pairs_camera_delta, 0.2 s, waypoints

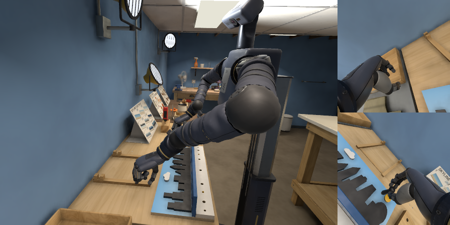R 65 139 1172, -13 96 25, -96 -7 -26, 14, tips 15 31 124, 24 59 125, 6 61 125, -10 43 56, -22 42 51. L -95 257 664, -15 95 26, 99 12 12, 19, tips 15 -23 124, 16 -70 125, 6 -43 74, -10 -40 66, -22 -39 60. Base. Camera 614, 4 -96 -27

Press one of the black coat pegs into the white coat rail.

R: position x=+8 y=+3 z=-65 rotation rx=-0.9 ry=-15.7 rz=-0.6 grip=-14 thumb thumb_x=+2 thumb_y=+17 thumb_z=-5 index index_x=-2 index_y=-9 index_z=-3 middle middle_x=+0 middle_y=-8 middle_z=-3 ring ring_x=+0 ring_y=-1 ring_z=+0 little little_x=+0 little_y=+0 little_z=+0 | L: position x=+0 y=+0 z=+0 grip=+1 thumb thumb_x=+0 thumb_y=+1 thumb_z=+0 index index_x=+0 index_y=+0 index_z=+0 middle middle_x=+0 middle_y=+0 middle_z=+0 ring ring_x=+0 ring_y=+0 ring_z=+0 little little_x=+0 little_y=+0 little_z=+0 | base forward=+0 left=+0 turn_left=+0.0
